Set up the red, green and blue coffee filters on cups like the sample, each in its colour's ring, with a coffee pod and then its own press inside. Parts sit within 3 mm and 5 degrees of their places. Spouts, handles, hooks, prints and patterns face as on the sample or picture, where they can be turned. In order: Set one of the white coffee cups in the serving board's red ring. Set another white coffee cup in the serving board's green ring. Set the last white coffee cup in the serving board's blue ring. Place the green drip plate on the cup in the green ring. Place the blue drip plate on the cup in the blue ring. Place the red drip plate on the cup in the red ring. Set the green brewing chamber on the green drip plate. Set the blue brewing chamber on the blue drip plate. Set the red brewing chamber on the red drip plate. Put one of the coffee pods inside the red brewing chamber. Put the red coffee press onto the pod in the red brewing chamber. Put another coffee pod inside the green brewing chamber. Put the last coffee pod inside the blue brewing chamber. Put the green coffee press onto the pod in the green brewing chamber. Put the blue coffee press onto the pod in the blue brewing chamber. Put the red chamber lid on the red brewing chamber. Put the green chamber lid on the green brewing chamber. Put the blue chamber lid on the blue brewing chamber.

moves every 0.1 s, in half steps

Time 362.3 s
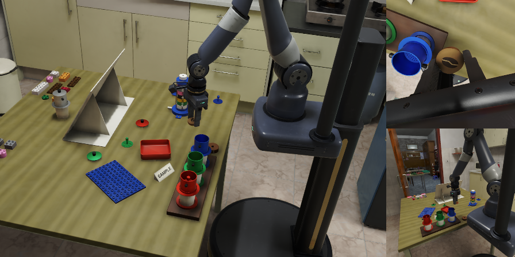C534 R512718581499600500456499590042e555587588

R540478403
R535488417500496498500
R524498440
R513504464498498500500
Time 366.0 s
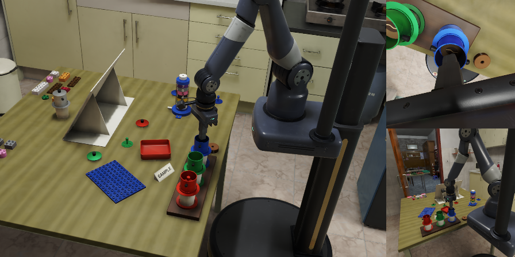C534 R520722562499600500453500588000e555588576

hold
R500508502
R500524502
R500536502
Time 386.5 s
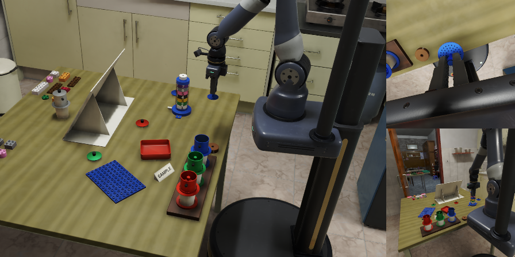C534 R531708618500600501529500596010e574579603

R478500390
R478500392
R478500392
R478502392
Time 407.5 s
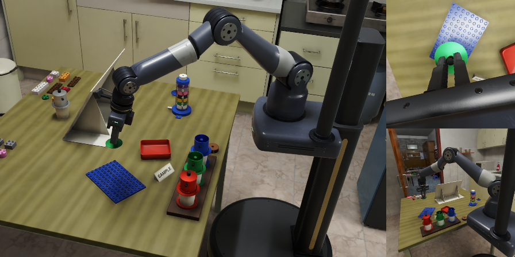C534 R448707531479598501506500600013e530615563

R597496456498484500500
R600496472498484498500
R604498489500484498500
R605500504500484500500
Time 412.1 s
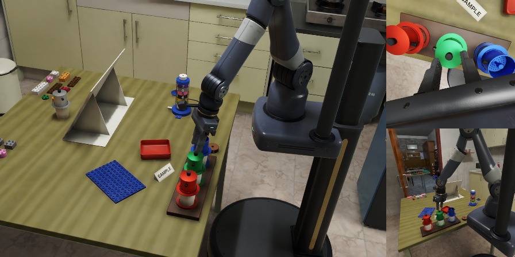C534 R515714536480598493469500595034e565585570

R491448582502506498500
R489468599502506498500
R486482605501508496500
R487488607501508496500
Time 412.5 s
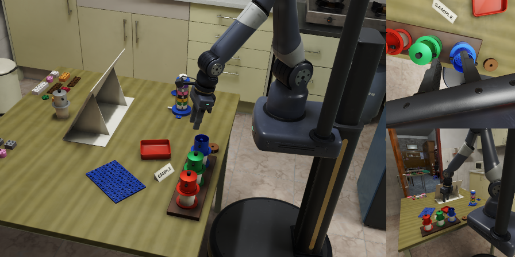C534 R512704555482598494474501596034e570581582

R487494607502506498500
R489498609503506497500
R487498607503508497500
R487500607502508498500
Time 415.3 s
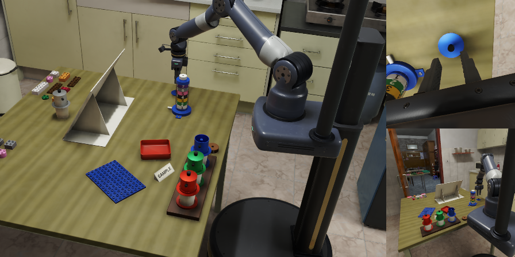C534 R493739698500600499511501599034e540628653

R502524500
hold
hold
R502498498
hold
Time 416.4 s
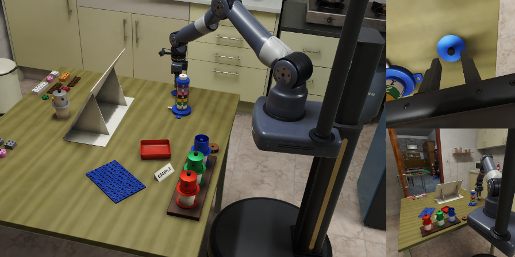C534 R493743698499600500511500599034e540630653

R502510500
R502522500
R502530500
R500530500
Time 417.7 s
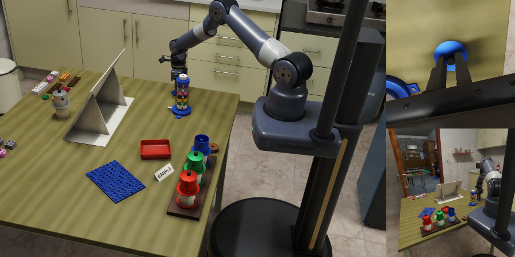C534 R493752698500600500511500599014e538636655

hold
hold
R500494500
R500478500
R502456498
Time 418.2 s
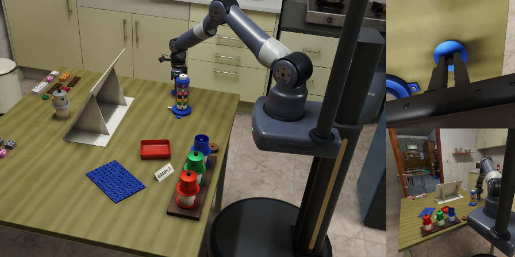C534 R493751698500600500511500599013e538635655

R503426495
R503402493
R505392485
R507392476
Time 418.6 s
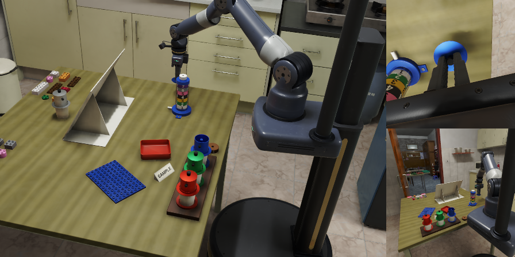C534 R494733697499600500511500599013e543621650

R508398463
R510404451
R513416436
R515428421
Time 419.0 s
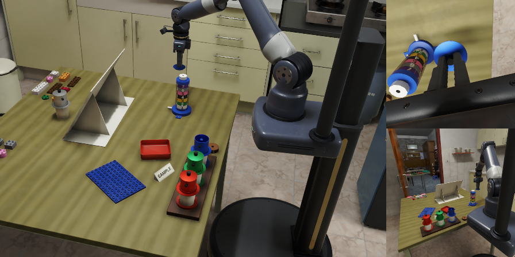C534 R496710686499600500511500599013e549605640

R519448408
R521466401
R522482395
R522492395
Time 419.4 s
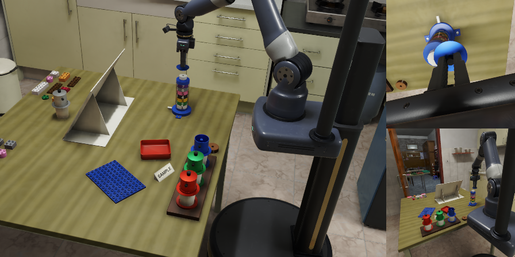C534 R500702664499600500511500599013e555593626

R522498393
R521500391
R522500393
R522498393
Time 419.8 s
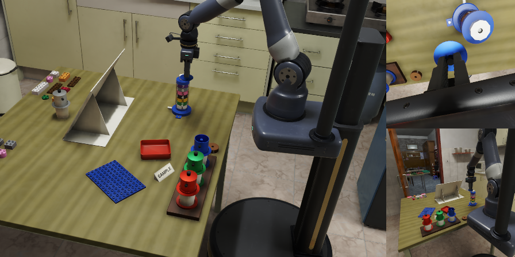C534 R504702644500600500511500599013e560586614

R522498395
R522500395
R522500393
R522498393
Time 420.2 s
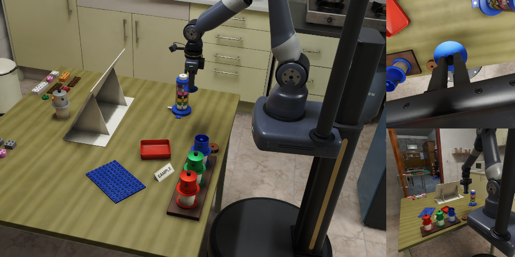C534 R509702617500600500511500599013e565582603

R522498393
R522500395
R522500393
R520502393
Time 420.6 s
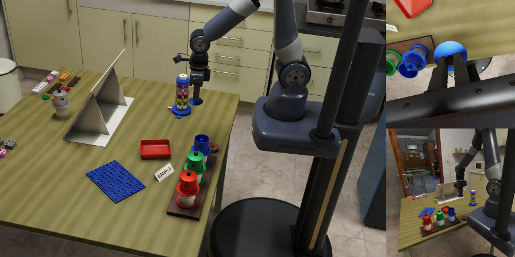C534 R514702596500600500511500599013e570580594

R518506396
R520512395
R521526399
R517538408
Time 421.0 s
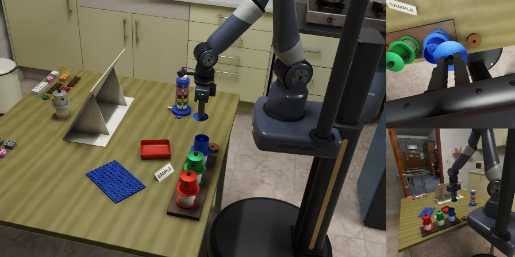C534 R519705570500600500511500599013e569581586

R511542438
R506540470
R502524489
R500508498
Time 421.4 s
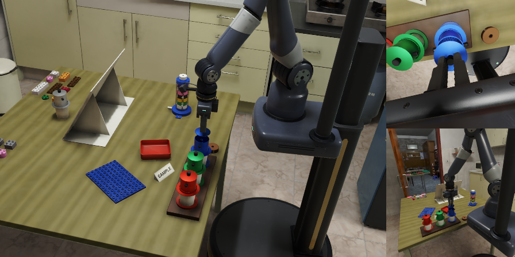C534 R521713561500600500511500599013e563584579

hold
hold
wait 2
R501498504
R499498504
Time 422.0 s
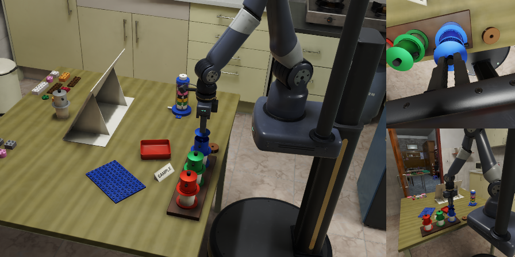C534 R520713561500600499511501599013e563584580

hold
R500500502
hold
hold
R502510502
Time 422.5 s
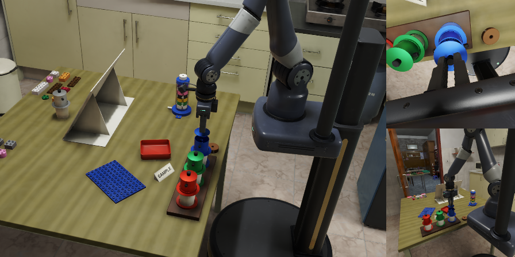C534 R520713562500600499511501599013e563584580

R502520502
R500522502
R500522502
R502518502
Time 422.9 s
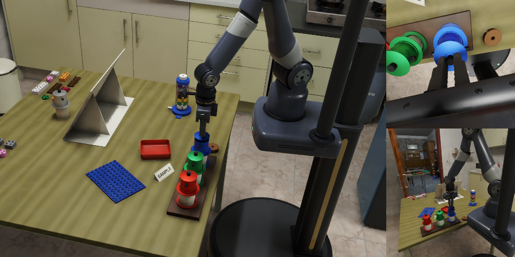C534 R520717562500600499511501599013e559586578

R502514502
R500508500
hold
hold
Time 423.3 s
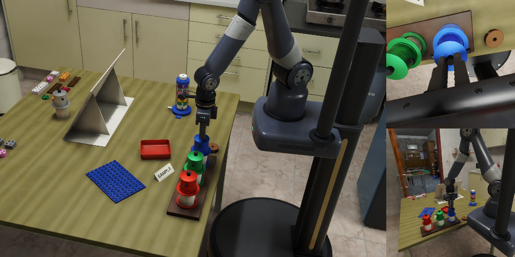C534 R520720561500600499511501599013e557587577

hold
R500498502500500500540
R500498502500500500540
R502498502500500500540
R502500502500500500540
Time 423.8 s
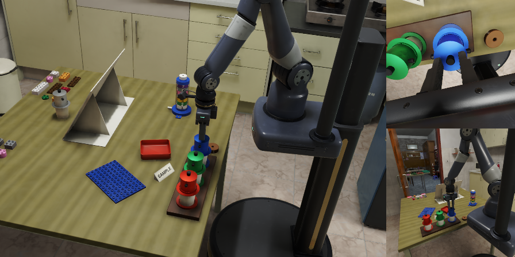C534 R520720561500600499511501599033e557587577

R500500502500500500540
R500498502500500500538
hold
hold
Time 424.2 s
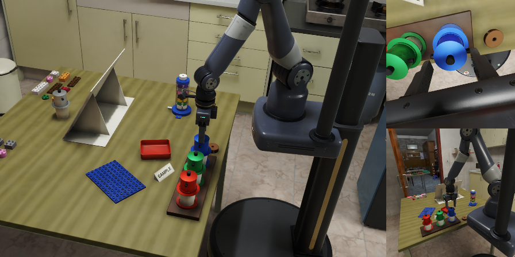C534 R520720562500600500511500599069e557587577

hold
hold
hold
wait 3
R500490502
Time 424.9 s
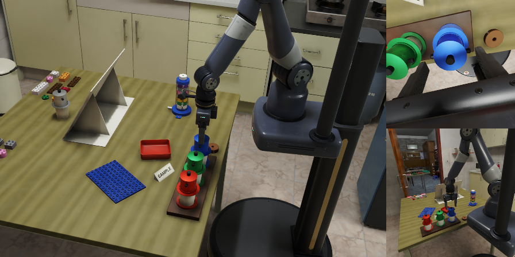C534 R520720562500600500511500599080e557587577

R500470502
R502444500
R502418500
R502400498
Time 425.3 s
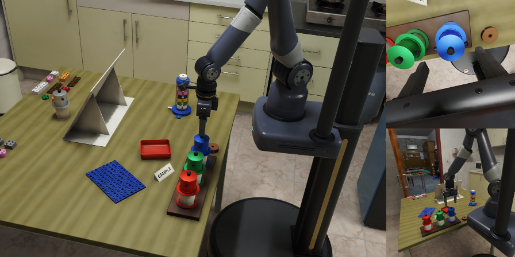C534 R520708561500600499511501599080e567582581

R498396492
R494414473
R488446443
R485476430
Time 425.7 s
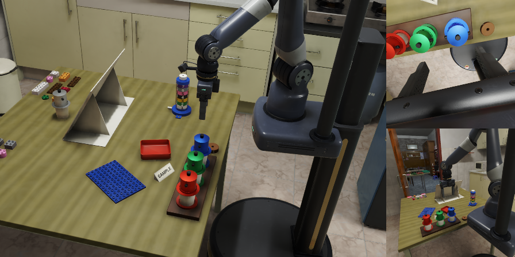C534 R519690555500600499511501599080e578578584

R487496441
R492504465
hold
hold
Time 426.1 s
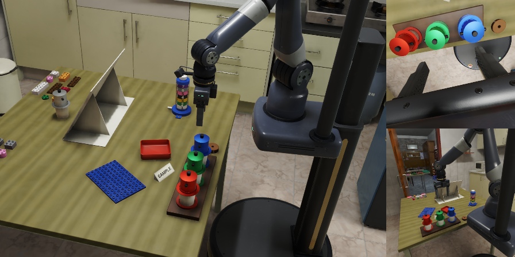C534 R517690546500600500511500599080e574580580

R500500502
hold
hold
hold
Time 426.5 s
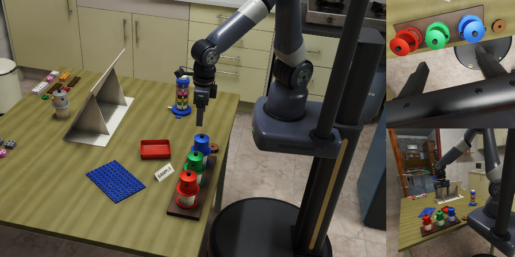C534 R517690546500600499511500599080e574580580

hold
hold
hold
hold
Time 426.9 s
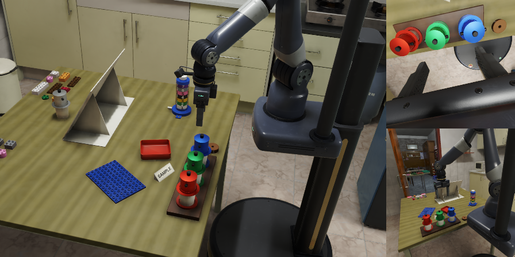C534 R517690546500600499511501599080e574580580

done
